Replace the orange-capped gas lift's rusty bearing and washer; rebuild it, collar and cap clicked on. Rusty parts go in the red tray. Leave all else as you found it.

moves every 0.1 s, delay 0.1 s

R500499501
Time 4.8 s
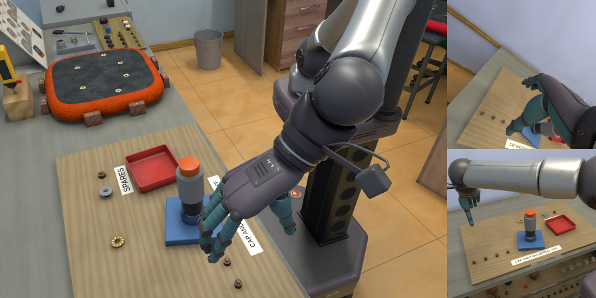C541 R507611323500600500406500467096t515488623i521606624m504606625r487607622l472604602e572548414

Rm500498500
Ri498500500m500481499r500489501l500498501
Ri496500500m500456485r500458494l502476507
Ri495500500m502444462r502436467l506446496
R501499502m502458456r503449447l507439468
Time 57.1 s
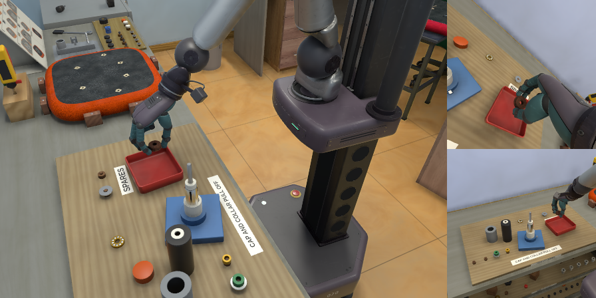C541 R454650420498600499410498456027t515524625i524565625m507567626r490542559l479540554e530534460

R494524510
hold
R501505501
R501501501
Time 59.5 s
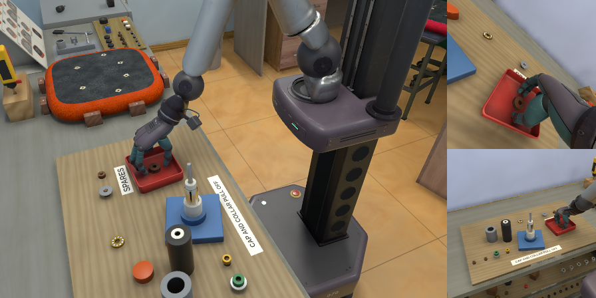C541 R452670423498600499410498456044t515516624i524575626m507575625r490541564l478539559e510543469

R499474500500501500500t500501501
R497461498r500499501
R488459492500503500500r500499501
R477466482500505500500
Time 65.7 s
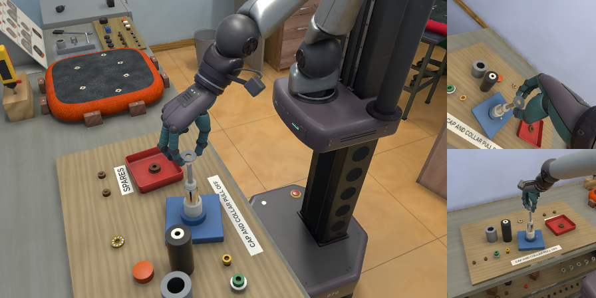C541 R480624381498600498414498449026t514525624i524566626m506567625r490542558l478541552e568532442

R501513501
hold
R500503501
hold
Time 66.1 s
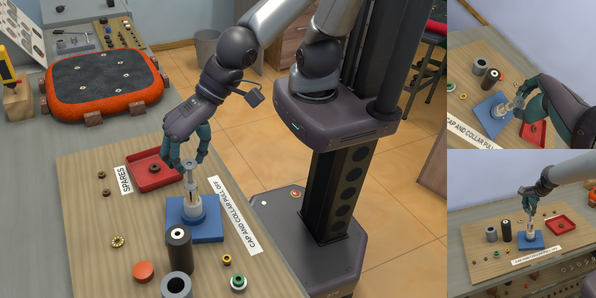C541 R480627380498600498414498449026t514525624i524566626m506567625r490542558l478541552e567532441

hold
hold
Ri499494498m501496498r499501499
R501502502
R501508502
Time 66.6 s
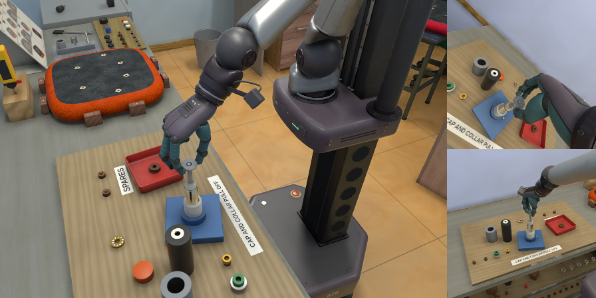C541 R480628380498600498414498450026t514525624i524565626m506567625r490542557l478541552e567532440

R501516502
R501524501
R500527501
R500525501
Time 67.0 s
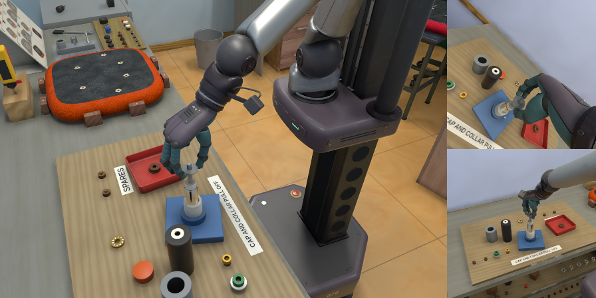C541 R480635381498600499414498450026t514525624i524565625m507567625r490543557l478541552e565534437

R501518501t501504499i499497499m500498499
R501510501t500501500i500501500m500501500
Rt500498500i500502500m500502500
Rt500496500i500504500m500504500
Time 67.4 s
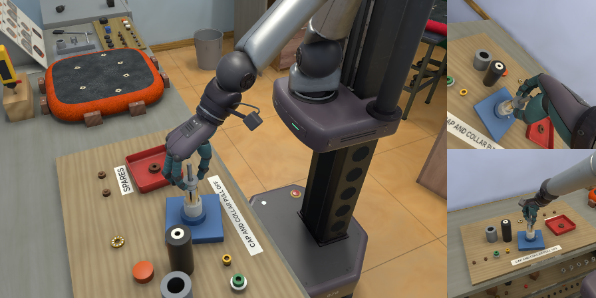C541 R480640381498600499414498450028t514524625i524567625m507568625r490543557l478541552e563534435

Rt501491500i500511500m500509500r500500502l500500502
Rt501493500i500510500r500498503l500500503
Rt501496500i500506500m500505501r501498504l500499503
Rr500499502l500500503
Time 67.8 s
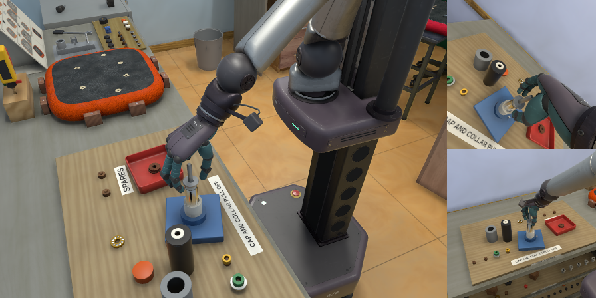C541 R480640381498600498414498450045t515516625i524577625m507577625r490541560l478541554e563534435

Rr500500502l501498503
Rr500500502l501499503
R500497501l501499503
R500487501t500501500r500500502
R500474501r500500502
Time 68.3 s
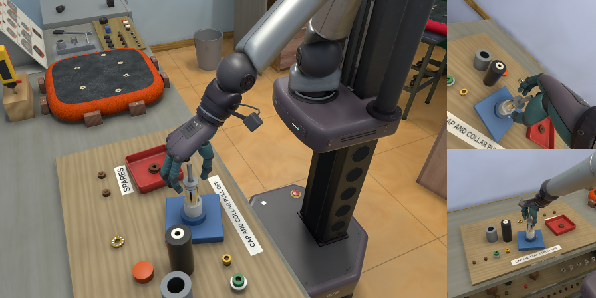C541 R480639381498600498414498450046t515516625i524577625m507577626r490541563l479539559e563534435

R501465501r500500502
R501465502r500500502
R501475502
hold
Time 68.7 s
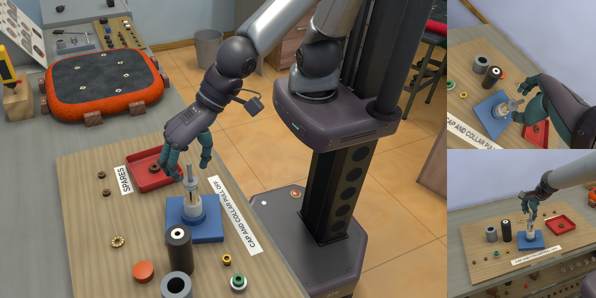C541 R480629381498600498414498450045t515517625i524577625m507577626r490541565l479539559e567532441

hold
hold
hold
Rt500499500i499501500m499499499
Rt500493501i498508501m499490495
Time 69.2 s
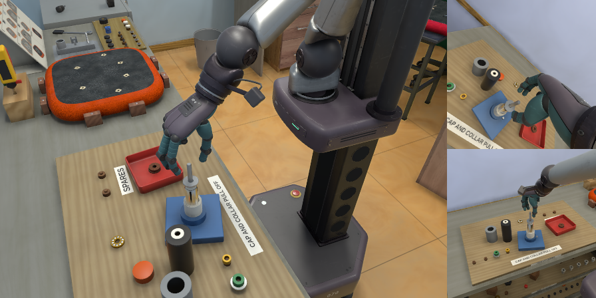C541 R480627381498600498414498450045t515517625i524577625m507577625r490541566l479539559e567532441

Rt500483501i495519501m498475479
Rt500476499i494522499m500469460
Rt500478497i494520497m501480461
Ri495511497m501491474
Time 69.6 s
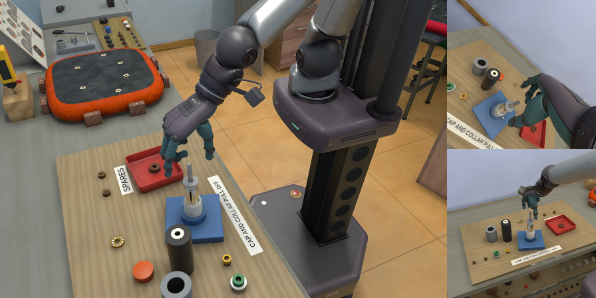C541 R480627381498600498414498450063t515494624i518601625m506545588r490541566l479539559e567532441

Rm500499488
Ri499501500m500499494
Rt500499500m500500496
hold
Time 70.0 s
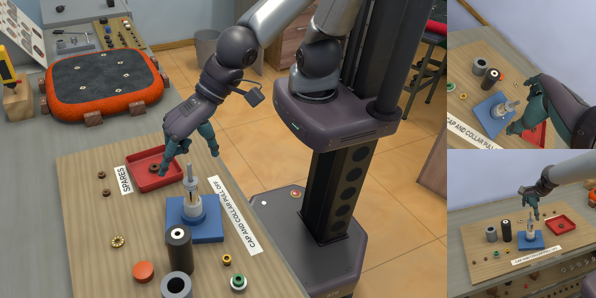C541 R480627381498600498414498450071t515488623i515605624m506544575r490541566l479539559e567532441

hold
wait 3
R500490501t500515502i500491501
R498481500t500517500i500488501
R490472497500500499500t500515497i500489500e501500501
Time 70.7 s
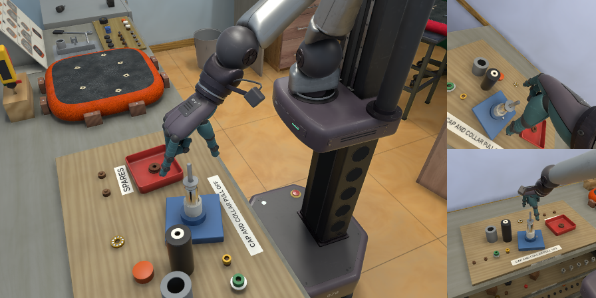C541 R480626381498600498414498450061t515495624i515598626m506544574r490541566l479539559e568532442

R480472494t500510491e494502493
R466487490500501498500t501512484i500492489
R455505486499502497500t501511486i500488482
R448522484498502497500t500505492i501489484
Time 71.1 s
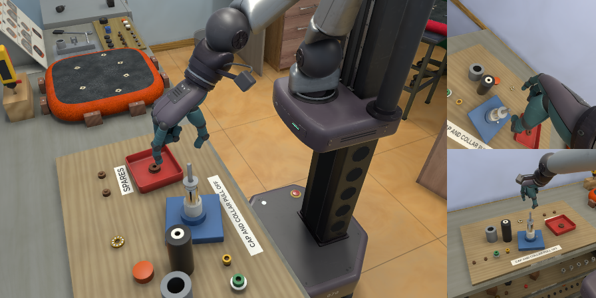C541 R473619378500600499413499450036t516513613i515584621m506544574r490541566l479539559e563534437

R446532484497503498500t500503497i500498493
R448538485497503499500t500501500i500500499
R451542486496503499500i500499500m500500499r500500499l500500499
R457546487496502499500t500501499i500497498m501500500r500499500l501500500
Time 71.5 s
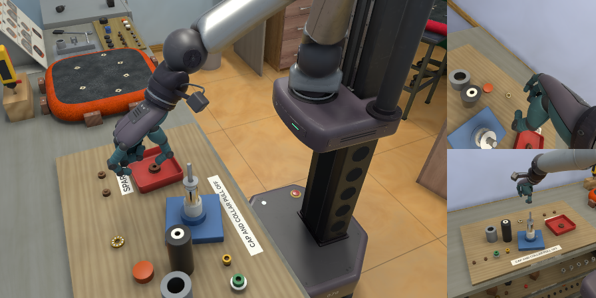C541 R455629372503600496412501453029t516517607i516578609m506544574r490541566l479539559e547541424

R463549489496502499500t500503499i500499500e455529476
R470553491497502499500t501505498i501496498m500500497r500500498l500500498
R476555493497502499500t500500499i500499500m499500500r500500501l500500501
R483555496497502500500t500499500r500500501l500500501
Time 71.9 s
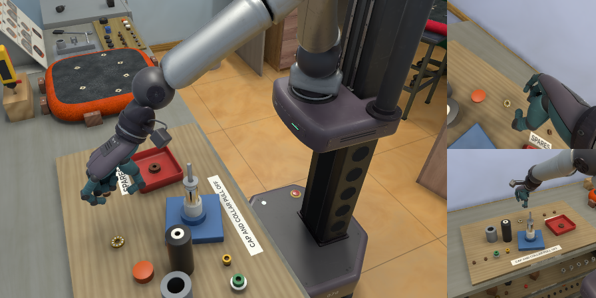C541 R443646368504600493411501455023t516521606i516575607m506544573r490540565l479539558e532551417

R488553498498502500500m500500502
R494544499
R498533500t500499500
R500519500
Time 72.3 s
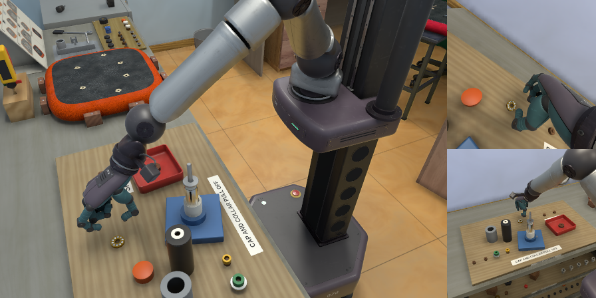C541 R439664367505599491410500456025t516519606i516575608m506544574r490540566l479539560e523558415

hold
hold
hold
R501508501
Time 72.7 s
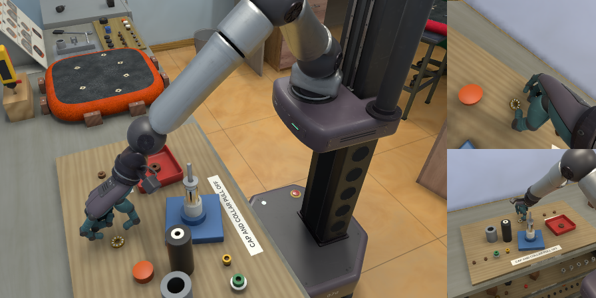C541 R439667367505599491410500457026t516518606i516575608m506544574r490540566l479539560e521559415

R501517501
R501523502
R500522502t501504500i501495500
R501516501
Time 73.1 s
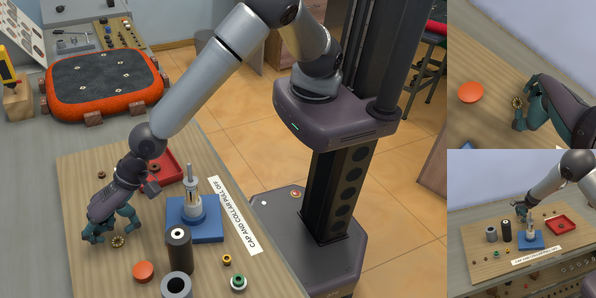C541 R439672367505599491410500456026t516518606i516575608m506544574r490540566l479539560e518561415

Rt500504500i500495500
R501503501i500495500
Rt500502500i501495500
Rt501502500i501495500
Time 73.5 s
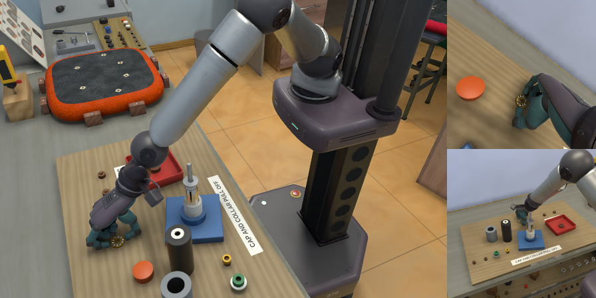C541 R439676367505599491410500457018t516523606i517568608m506544574r490540566l479539560e516563415

Rt501503500i501495500
Rt500500499i500499500
Rt499503499i500497498m500500498r500501498l500500498
Rt500506498i501494497m500500497r500500497
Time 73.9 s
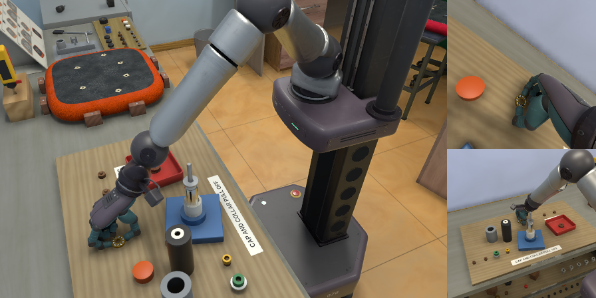C541 R439676367505599491410500457015t517524606i518565608m506544574r490540566l479539560e516562415

Rt500507498i501493496m500500497l501500497
Rt501507498i502491497m500500497r500500497
Ri501491497m500500497r500500497l501501497
R500496501m500500497r500500497
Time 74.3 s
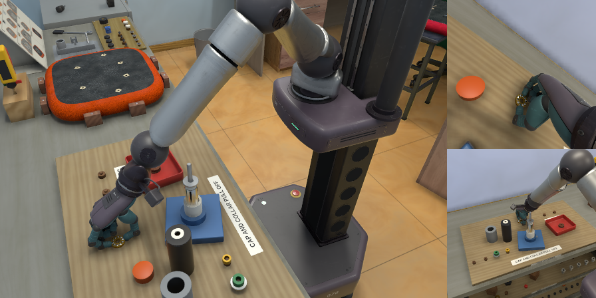C541 R439676367505599491410500457014t517526606i518566608m506544570r490540563l479539557e516562415

R501490501t500507497m500500497r500500497l500500498
R502478501m500500497r500500497l500500498
R504463502
R508450504499499500500m500500497r500501498l500501498
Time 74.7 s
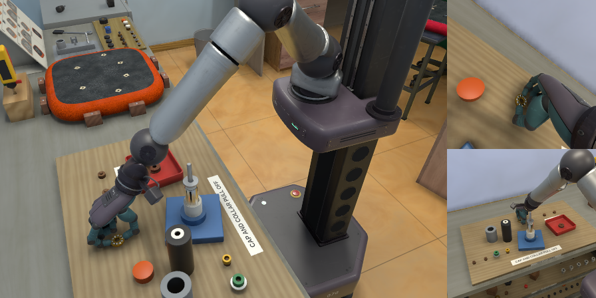C541 R439672367505599491410500457014t518526607i517566608m506544567r490540559l479540554e520560415

R513441506500498500500e535471509
R521437509500497500500e540468513
R529437511m500501498r499501499l500501499
R536440513500497500500
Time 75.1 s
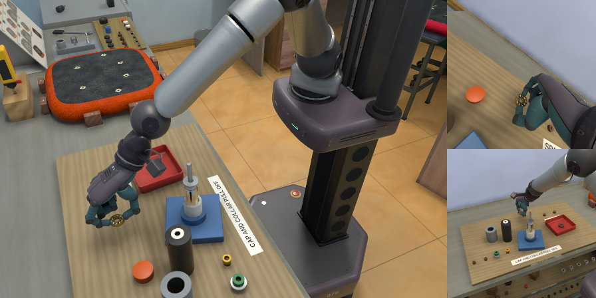C541 R444653368505599491411500454014t518526607i517566608m506544564r491541558l479541552e532549419

R542445516
R547450517500497500500r500501499
R550452518
R550454519500497499500
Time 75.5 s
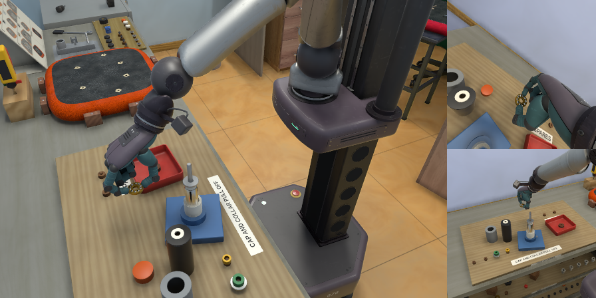C541 R458634373504599491412499452014t518526607i517566608m506545563r490542557l478542552e548538430

R550454519
R546462517500498499500
R540473515
R529489511501499500500
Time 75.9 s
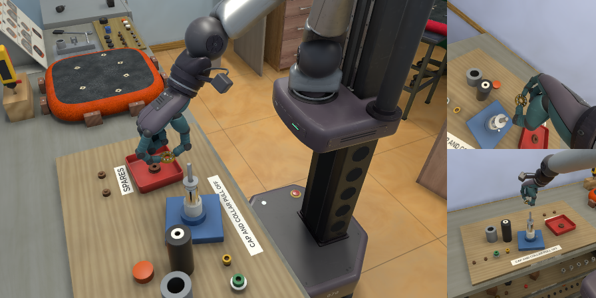C541 R475619379505599490413500450014t518526607i517566608m506545563r490542556l478542551e561531446

R518505507
R509511504
R504510502
hold
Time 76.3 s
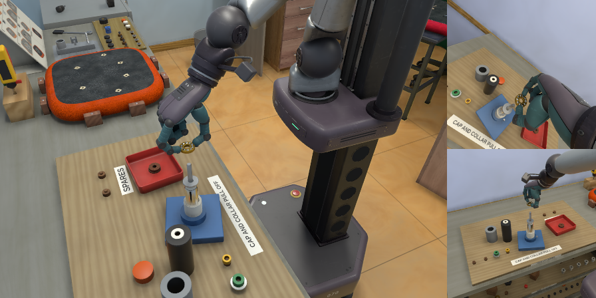C541 R480621381505599491414500449014t518526607i517566608m506545563r490542556l478542551e563530449

hold
hold
R500506501
R500513502t499507497r500501499l500500499
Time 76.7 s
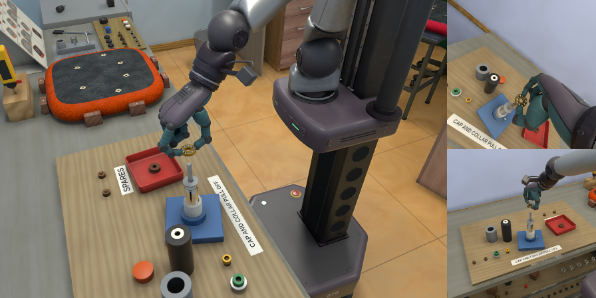C541 R480622381505599491414500449014t518526607i517566608m506545563r490542556l478542551e563530449

R500520502
R499522502e495503486
R500518501e496503488
R500513501e497503491
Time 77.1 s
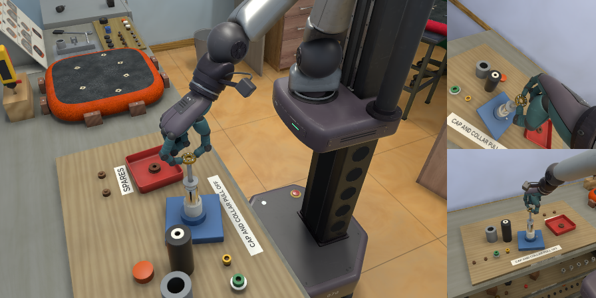C541 R480629381505599491414500449014t517526607i517566608m506545563r490543556l478542551e561531445

R500506501e498502496
Re499501498
hold
hold
R501505502
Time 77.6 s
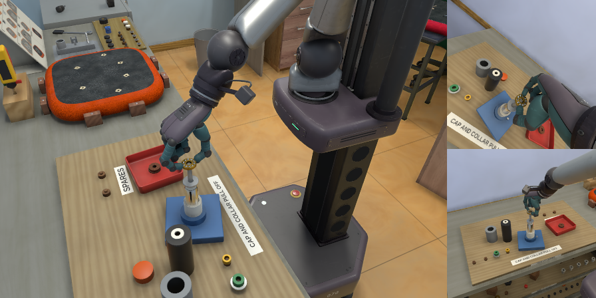C541 R480631381505599491414500449014t517526607i517566608m506545563r490543556l478542551e561531444

R501511502
R500520502
R500524501
R500524501
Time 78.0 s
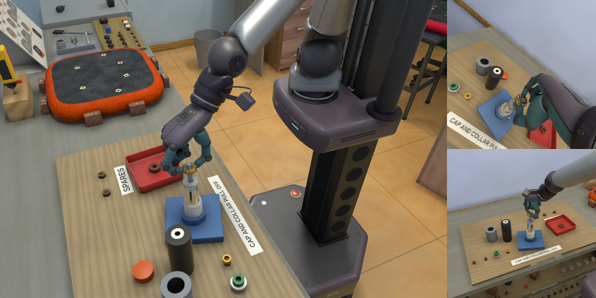C541 R480637381505599491414500449014t517526607i517566608m506545563r490543556l478542551e558532441

R501520501t499505498i501493497
R501512501t500502499i501497499
R501506501t500499500i500501500
Rt500496501i500503500
